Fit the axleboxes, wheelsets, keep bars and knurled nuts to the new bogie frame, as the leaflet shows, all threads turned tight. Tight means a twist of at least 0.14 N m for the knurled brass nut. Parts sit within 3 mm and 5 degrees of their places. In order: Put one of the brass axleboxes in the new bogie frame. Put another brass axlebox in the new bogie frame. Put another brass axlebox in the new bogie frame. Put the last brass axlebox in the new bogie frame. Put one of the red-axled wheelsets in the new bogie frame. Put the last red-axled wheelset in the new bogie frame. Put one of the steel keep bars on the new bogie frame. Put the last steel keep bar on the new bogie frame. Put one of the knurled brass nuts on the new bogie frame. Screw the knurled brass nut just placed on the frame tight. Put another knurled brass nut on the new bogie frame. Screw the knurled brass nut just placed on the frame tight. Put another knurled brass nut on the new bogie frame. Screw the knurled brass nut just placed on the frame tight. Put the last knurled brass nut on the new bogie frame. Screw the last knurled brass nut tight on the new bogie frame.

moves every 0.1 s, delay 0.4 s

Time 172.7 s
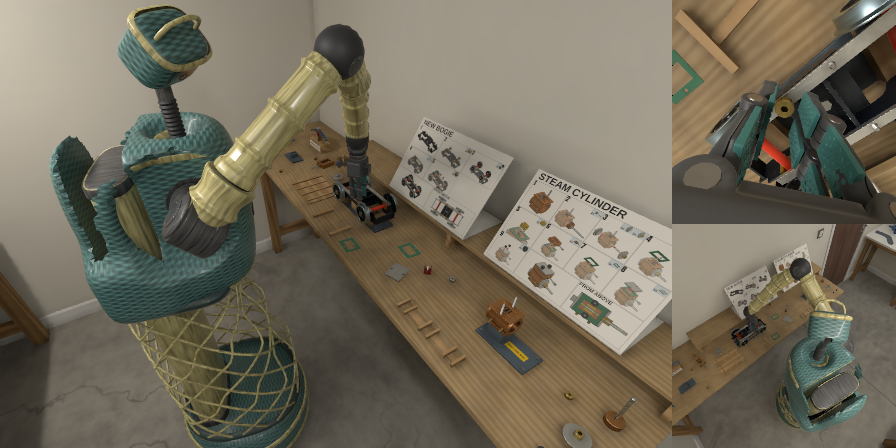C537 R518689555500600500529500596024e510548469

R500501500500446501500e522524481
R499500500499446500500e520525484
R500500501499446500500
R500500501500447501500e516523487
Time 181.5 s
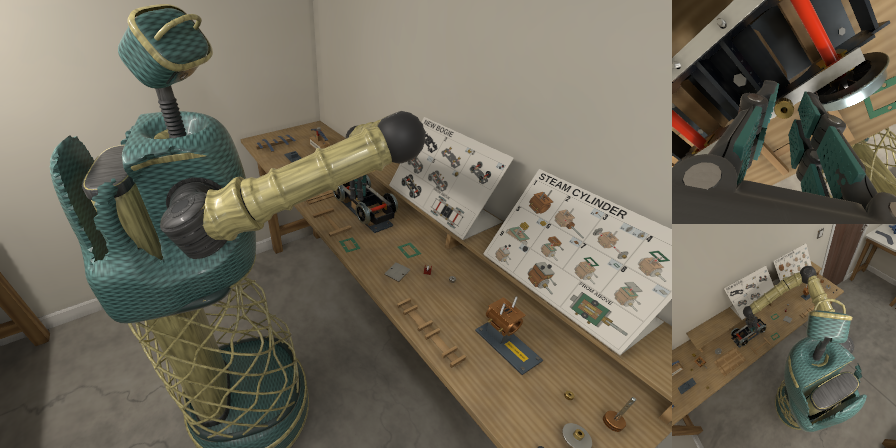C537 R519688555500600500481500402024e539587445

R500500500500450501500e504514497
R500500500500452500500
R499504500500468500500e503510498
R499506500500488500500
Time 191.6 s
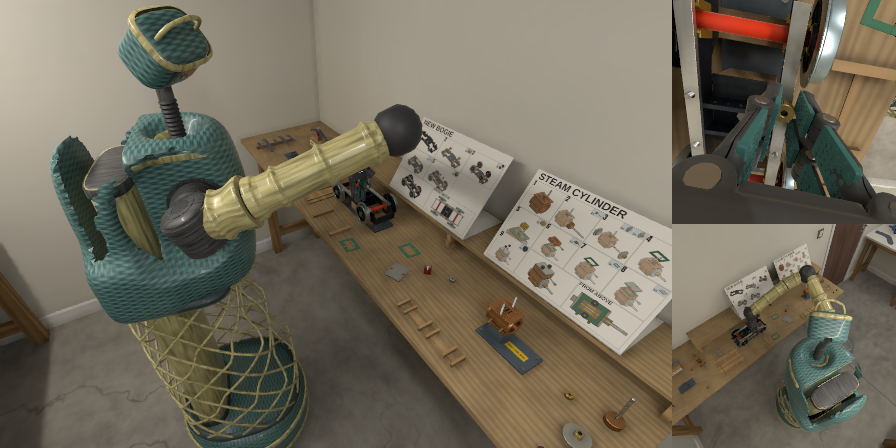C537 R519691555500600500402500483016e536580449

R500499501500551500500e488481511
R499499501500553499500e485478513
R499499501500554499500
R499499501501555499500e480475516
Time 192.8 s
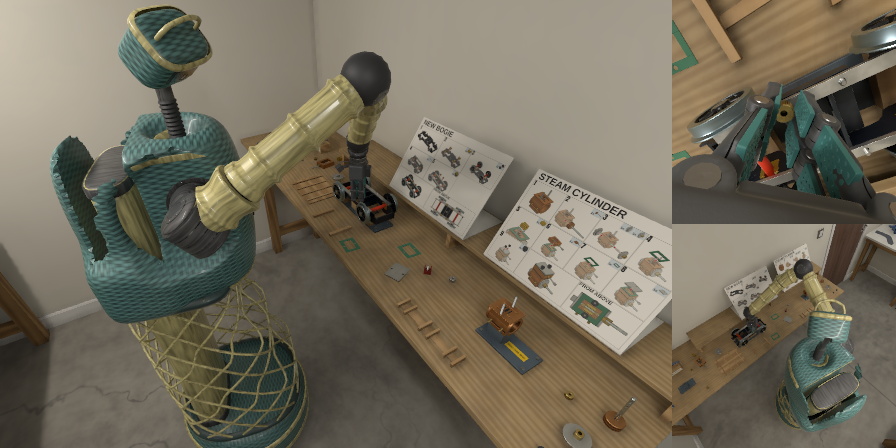C537 R518691555500600500526500596016e519557463

R500499500500518499500e492491506
R500499500500538499500
R500499500500547499500e476479519
R500498500500547499500
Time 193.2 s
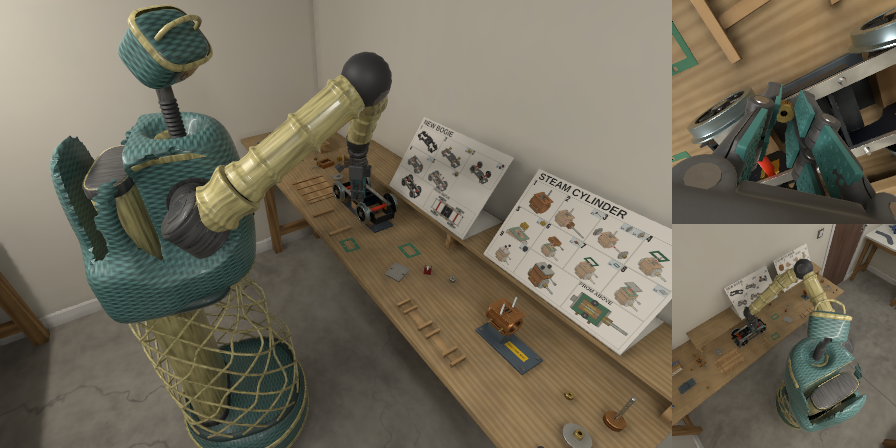C537 R518691555500600500527500596016e520557463

R500498500500530499500
R500499500500511499500
hold
R500499501
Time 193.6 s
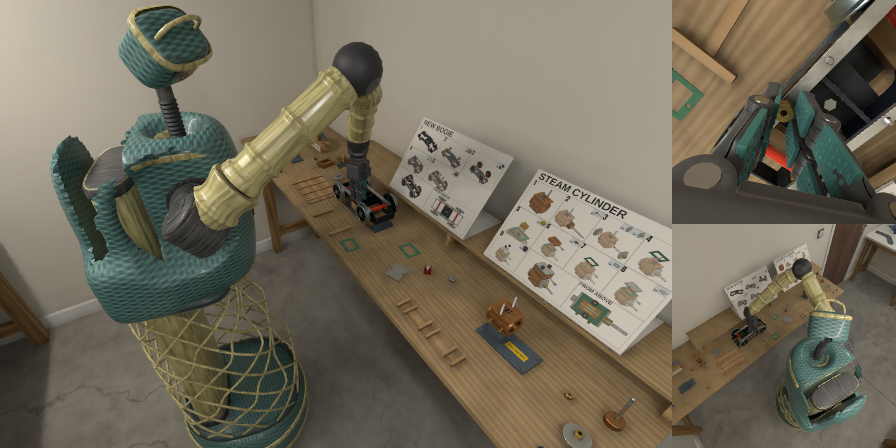C537 R518691555500600500574500568017e511549470

R500499501500499500510
R500499501500499500507
hold
hold
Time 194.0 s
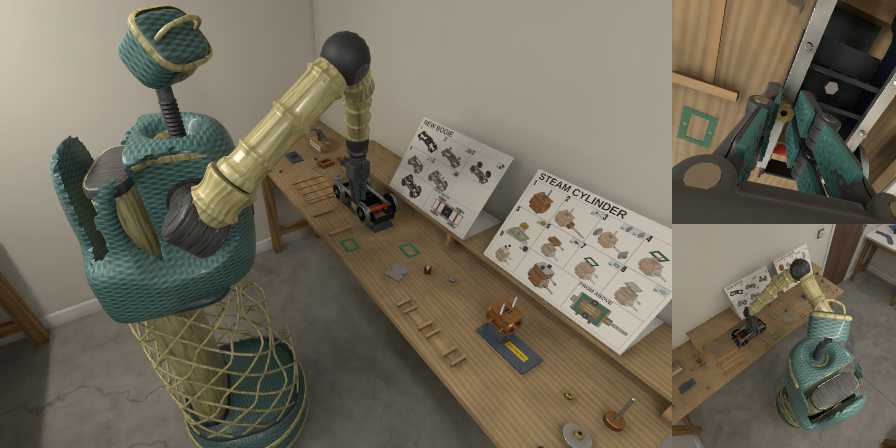C537 R518691555500600500585500553016e508548472

hold
R500500499
hold
hold
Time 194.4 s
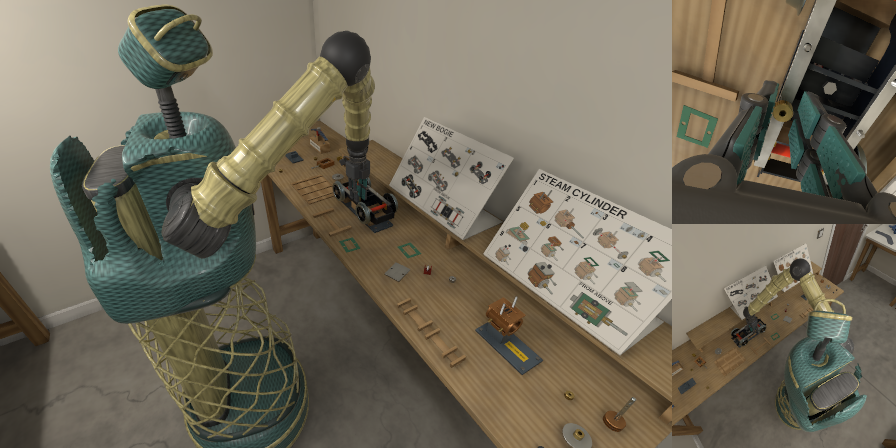C537 R518691555500600500584500553023e508548472

R500488500500500500504e501496491
R500474499501500500500
R503464494502500498500
R508460487504499496500e489474469
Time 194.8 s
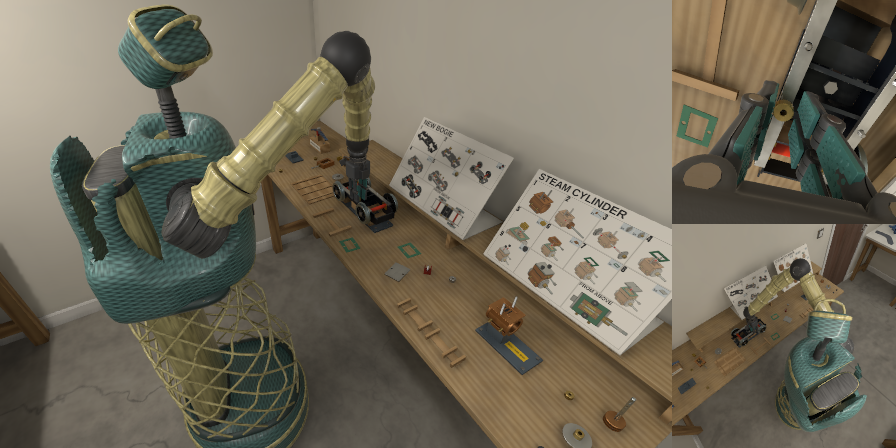C537 R518691555500600500584500554023e508548472

R516466476508498493500e488471459
R523479464511497489500e482468460
R528489457511498487500e475468470
R528495456510498487500e470471482
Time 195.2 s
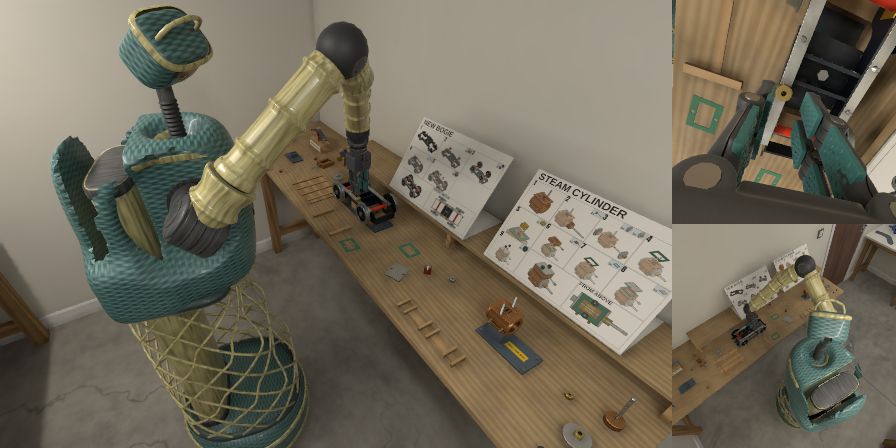C537 R520677552504600503584495554027e505539462

R528498456505498490500e477479484
R528499454500498493500e489488481
R530500452498498496500
R530500451496498497500
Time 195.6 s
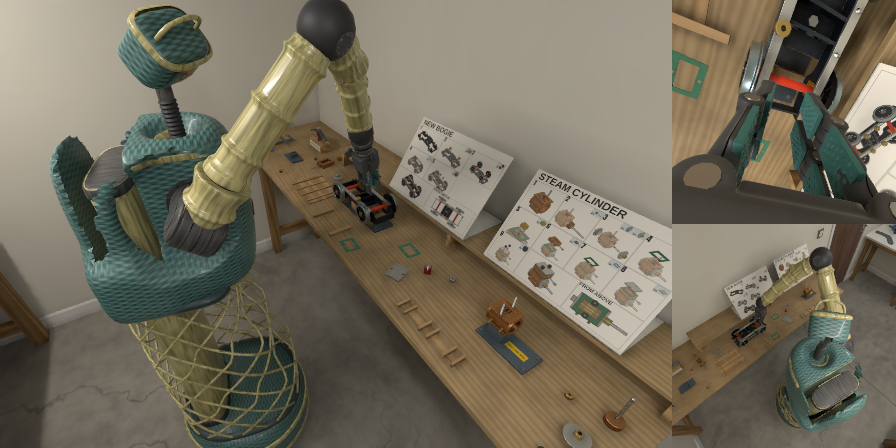C537 R532671535521596521579471554027e495526448

R528500453495498497500e506501469
R528499455495499497500e508503465
R529500454496499498500e507504465
R529500454496498498500e506505466
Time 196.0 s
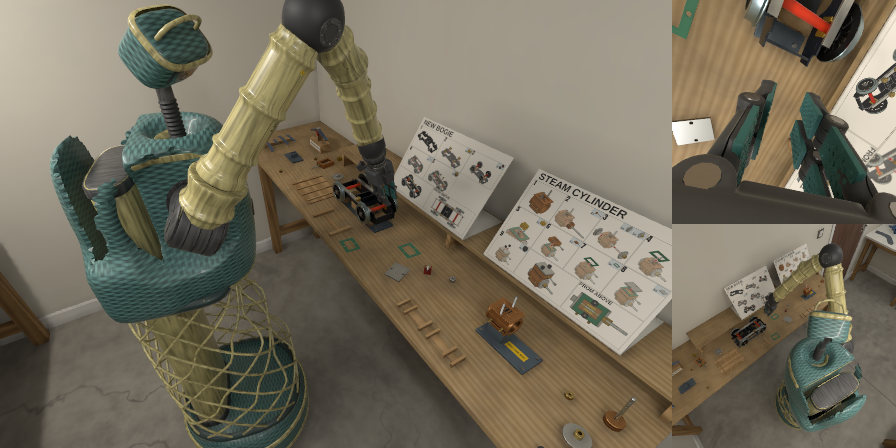C537 R545671514527594520575466557027e494523436

R528500453495498498500e505506466
R528499453495498498500e505507466
R528499454495498498500e504507466
R528500454495498498500e503508467
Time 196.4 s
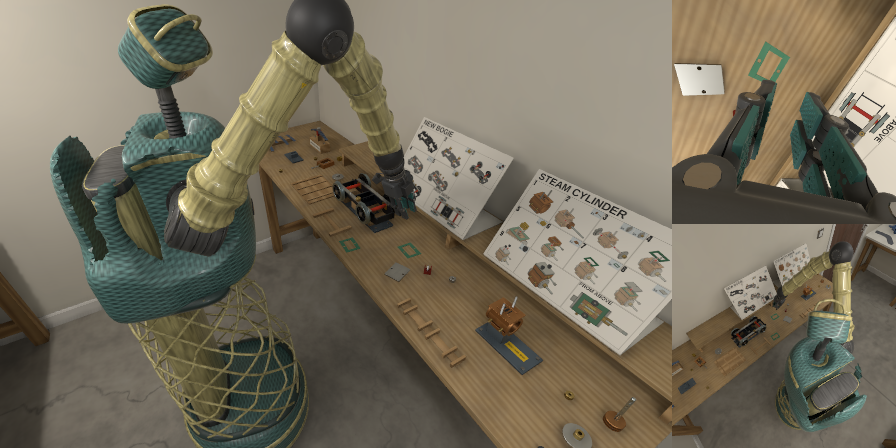C537 R558671494530594516572467561027e498525419

R529500453496498498500e503510467
R529500453496498498500e502510467
R528499454495498498500e502511469
R527499454495498499500e501512470
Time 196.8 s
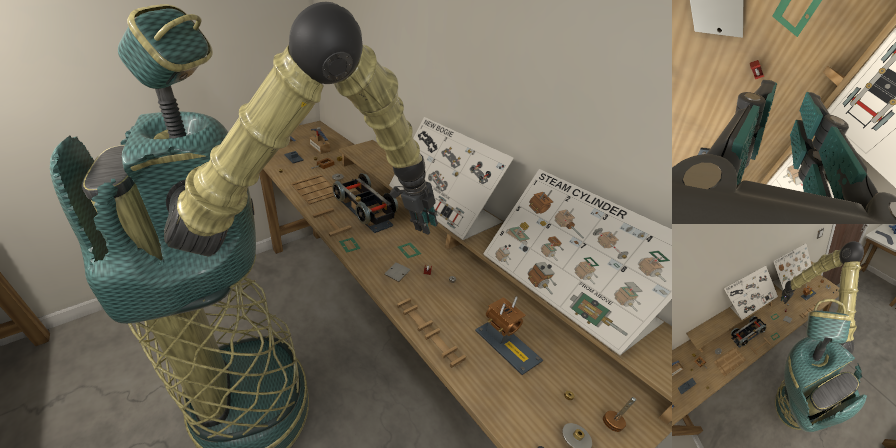C537 R571671474532594511568469566027e501529403

R528499454496498499500e501512471
R528500454496498498500e501513472
R528500454495498498500e501514474
R528500454495498499500e501515475
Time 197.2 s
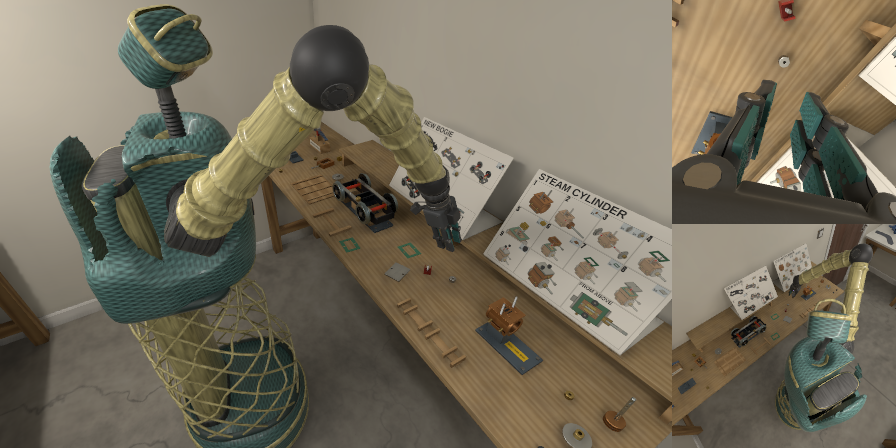C537 R584671453534594506565472570027e502535387

R529499454496498499500e501516475
R528499454496498499500e501516477
R528500454496498499500e501516479
R528499455496498498500e502517480
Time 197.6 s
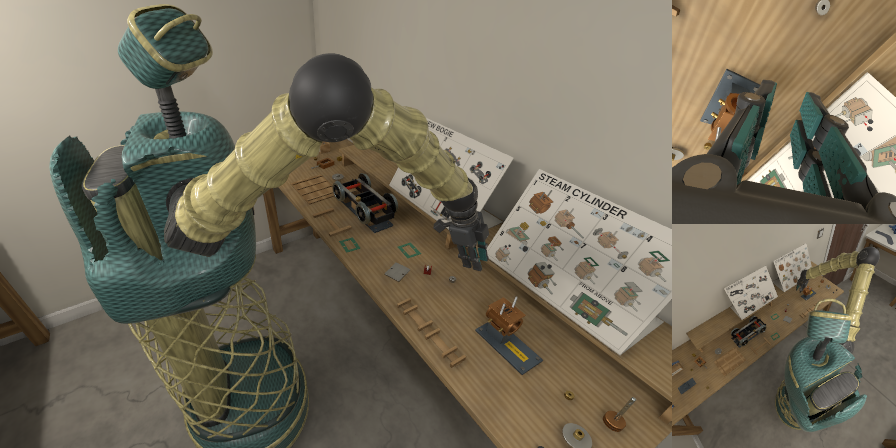C537 R597671432535594502562475574027e502542374

R528499455496498498500e502517481
R528499455496498499500e503518483
R528501455496498499500e504519485
R528503455496498499500e506520486
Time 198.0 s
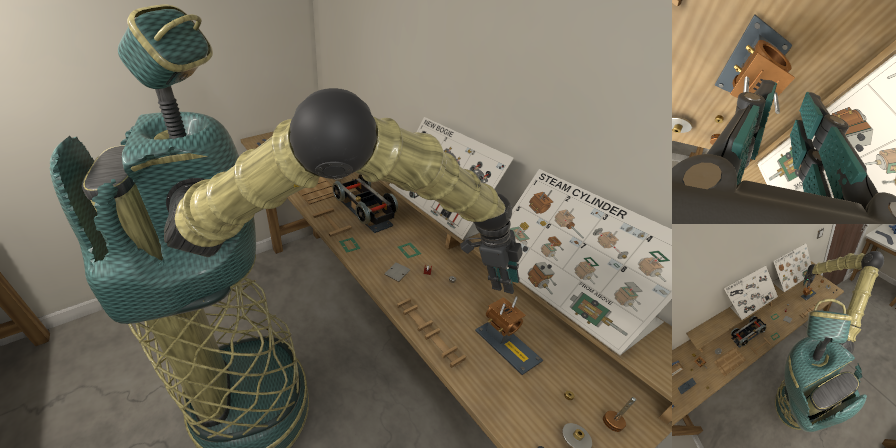C537 R610671411537593498559478577027e503550363

R527507456496498500500e509523488
R526512457497498503500e512527490
R524520461499498508500e519536493
R521526466501498513500e525543498
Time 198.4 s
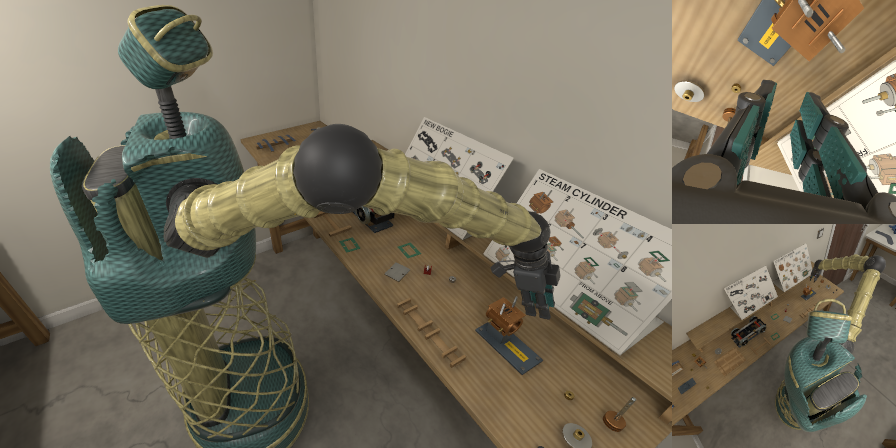C537 R623672391537593495556482581027e505559355

R516531473502499516500e529544507
R511534480503499517500e532540518
R508537488503498515500e532537525
R505539494503498511500e527536522
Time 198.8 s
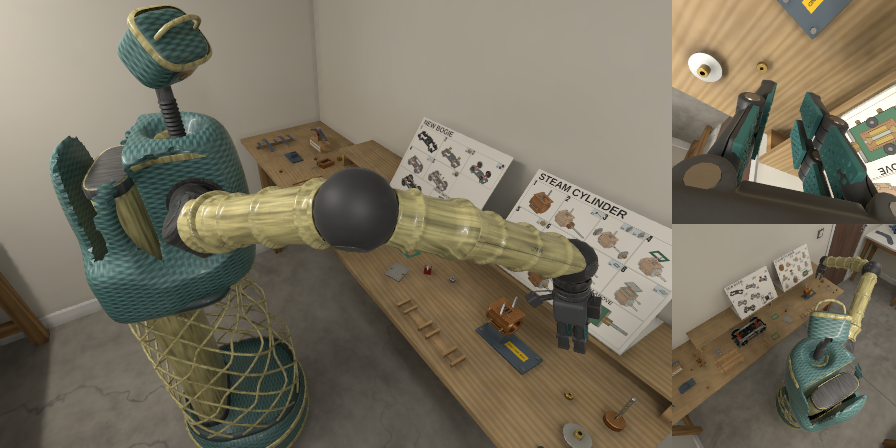C537 R634680373526597495555490583027e513575352

R502534497501499507500e518530514
R501526500
R500514502500500500500
hold
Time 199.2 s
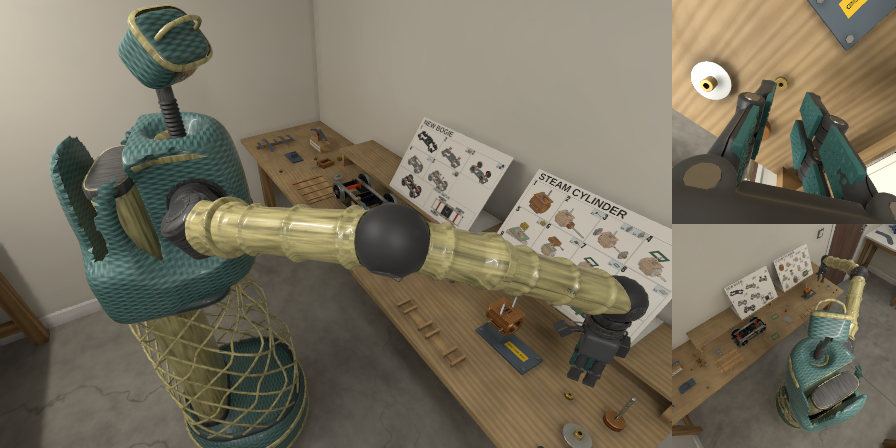C537 R639697366502600500555499584027e526592361

hold
R499498500
hold
hold
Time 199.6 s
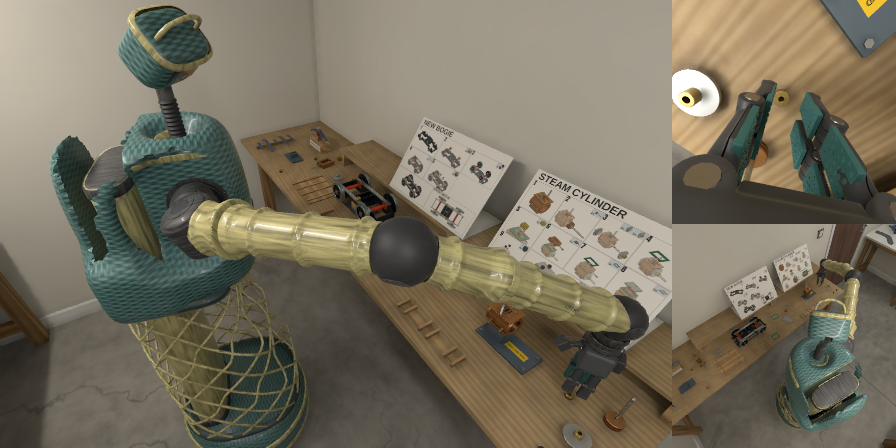C537 R639705366500600500554500584027e529598363

hold
R498498499
hold
hold
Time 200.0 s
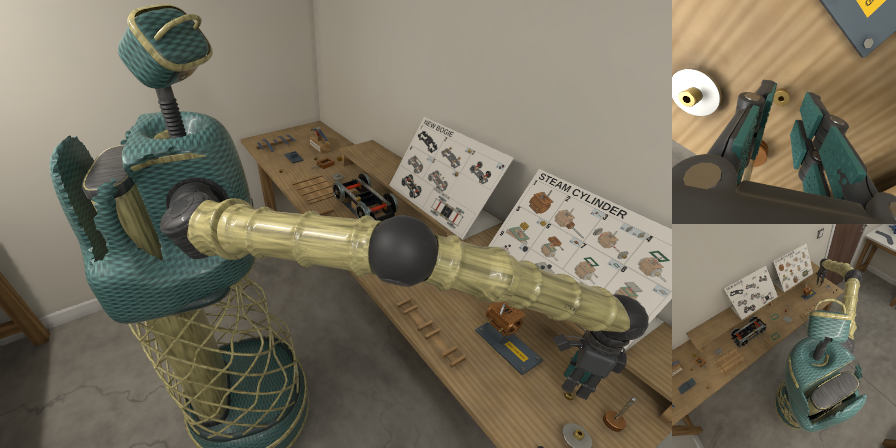C537 R639705366500600500554500584027e529598363

hold
R500507501
R499514500
R499516499
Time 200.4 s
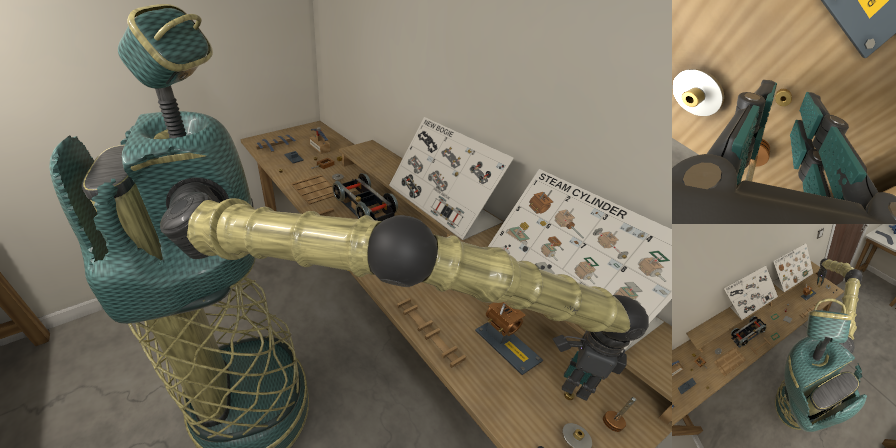C537 R639704365500600500554500584027e529598362

R499515499
R499512500
R499509501
hold
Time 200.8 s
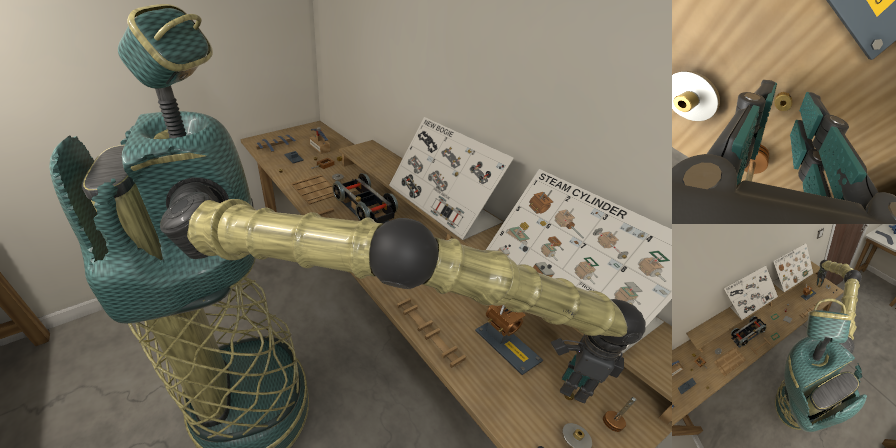C537 R639709365500600500554500584027e530600363

hold
hold
hold
hold
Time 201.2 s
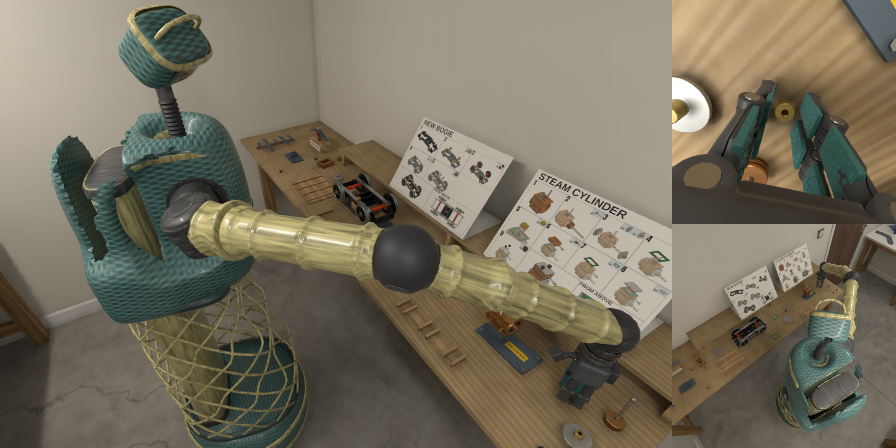C537 R638714365500600500554500584027e531603363

hold
R500499502
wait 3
R499499500500500500473
hold
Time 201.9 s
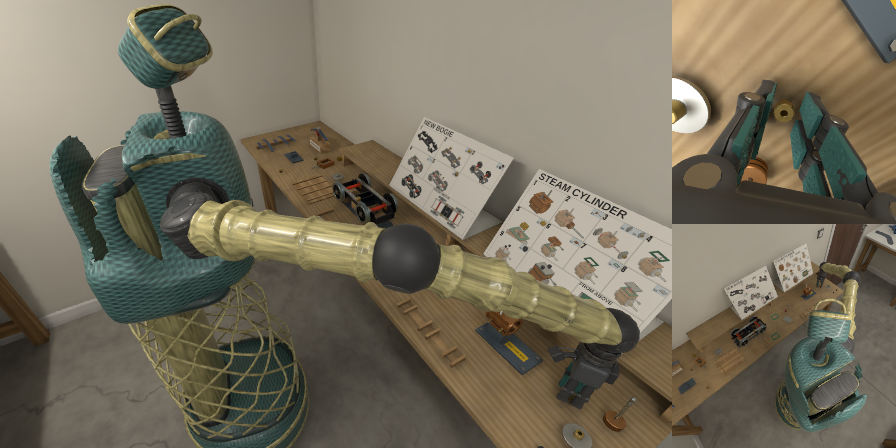C537 R639714365500600500554500584027e531603364

hold
hold
hold
hold
hold
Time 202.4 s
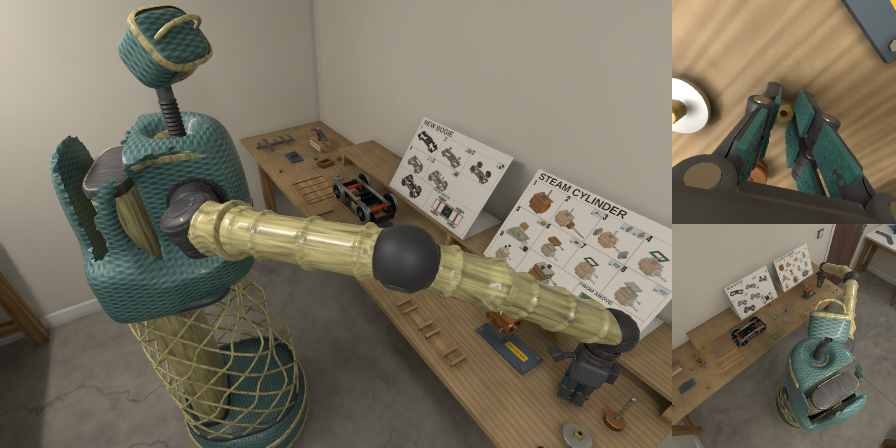C537 R639714365500600500554500584016e531603364

hold
R499488501
R499475501500499499500
R499461502499492496500e487475489
R498454505497485493500e480468483
R496453510495482489500e474464478
R495455514493481485500e469460477
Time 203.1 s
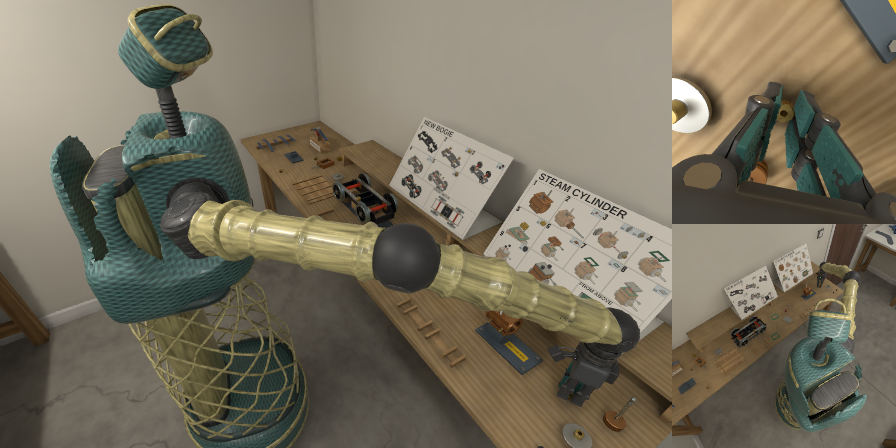C537 R639711365500600500554500584016e529599363

R491458521492479483500e468458481
R487459529491477484500e469458487
R481465538490475489500e475464494
R477472547490473496500e482472500
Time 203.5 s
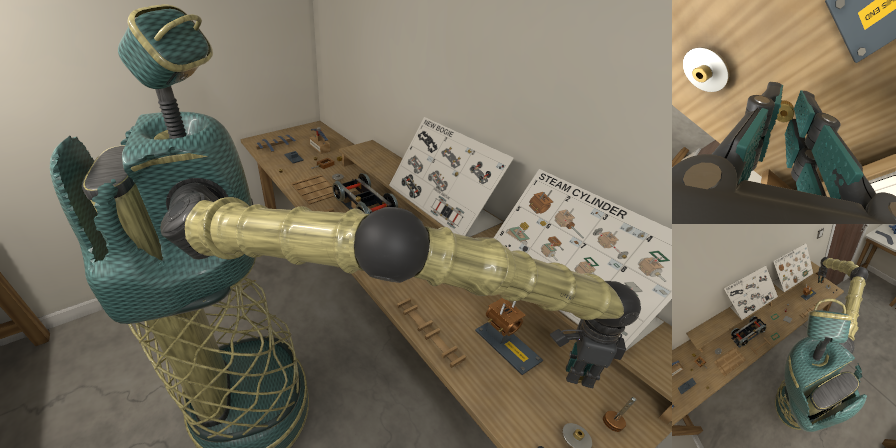C537 R638692368515599496534499594016e518583353

R476482552491472501500e490480504
R475490554491471503500e495486506
R475496554491470504500e499489508
R475499553491470503500e502491510
